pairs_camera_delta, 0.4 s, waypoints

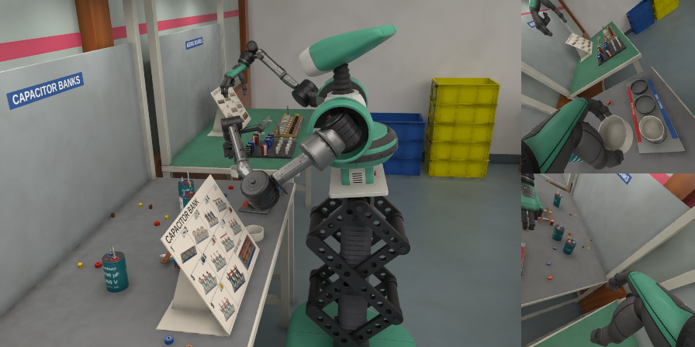R -117 -366 2123, 1 93 36, -86 19 -47, 79, tips 15 -1 125, 24 94 125, 6 93 125, -10 40 66, -21 39 60. L -83 -27 1768, 5 93 36, 6 36 -93, 62, tips 16 -9 125, 24 -86 125, 6 -85 125, -10 -43 56, -22 -41 51. Base. Camera 784, -3 -93 -36

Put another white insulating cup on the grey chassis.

R: grip=+1 thumb thumb_x=+0 thumb_y=+0 thumb_z=+0 index index_x=+0 index_y=+0 index_z=+0 middle middle_x=+0 middle_y=+0 middle_z=+0 ring ring_x=+0 ring_y=+0 ring_z=+0 little little_x=+0 little_y=+0 little_z=+0 | L: position x=+91 y=+41 z=+124 rotation rx=+0.4 ry=+3.6 rz=+1.2 grip=-15 thumb thumb_x=+1 thumb_y=-24 thumb_z=-3 index index_x=-1 index_y=+12 index_z=+0 middle middle_x=+0 middle_y=+12 middle_z=-2 ring ring_x=+0 ring_y=+0 ring_z=+0 little little_x=+1 little_y=+1 little_z=+1 | base forward=+0 left=+0 turn_left=+0.0
